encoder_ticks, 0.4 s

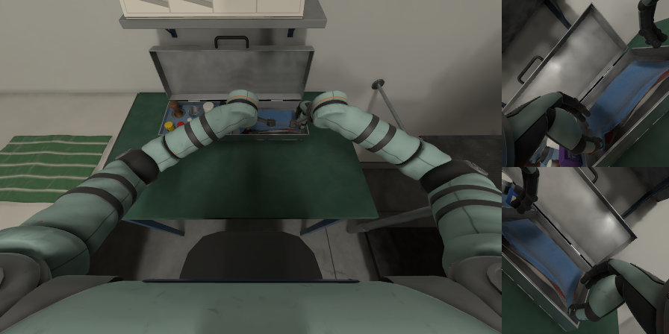R joints 50 49 -45 110 54 -91 88, 554 -174 94, 12 1 -99, 99 1 12, 39, tips 12 14 104, 18 65 105, 3 66 105. L joints 59 20 -49 95 47 -107 97, 559 9 97, 13 0 -99, -99 0 -13, 39, tips 13 -14 105, 18 -65 105, 4 -65 106. Torso joints 241. Base. Head 0 54. Camera 131 -1 547, 47 0 -88, 0 -100 0
2616,2604,1535,3295,2665,1013,3044,39,12,14,104,18,65,105,3,66,105,2714,2275,1495,3127,2578,828,3155,39,13,-14,105,18,-65,105,4,-65,106,241,0,0,2048,2049,2667

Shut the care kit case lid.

2620,2624,1537,3369,2704,943,3106,40,12,14,104,18,65,105,4,65,105,2728,2305,1493,3180,2540,824,3171,31,13,-17,104,18,-62,105,4,-62,105,240,0,0,2048,2049,2667
